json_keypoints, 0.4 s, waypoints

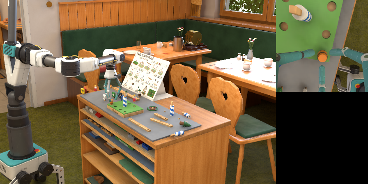R 404 -526 836, 0 0 -100, -85 52 0, 37, tips 0 -25 199, 22 12 199, -22 12 199. Base. Camera -1051 -2169 1628, 68 66 -32, 69 -72 0
{"arm": {"points": [403.4, -526.0, 955.9, 428.1, -541.2, 835.9, 379.1, -511.4, 835.8], "thumb": [0.0, -25.1, 199.3], "index": [21.7, 12.5, 199.4], "middle": [-21.6, 12.5, 199.4]}, "base": [0.0, 0.0, 0.000]}

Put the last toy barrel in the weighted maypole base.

{"arm": {"points": [404.5, -525.4, 1089.3, 430.6, -536.7, 969.3, 377.9, -514.2, 969.3], "thumb": [0.0, -25.2, 199.3], "index": [21.8, 12.6, 199.4], "middle": [-21.7, 12.6, 199.4]}}
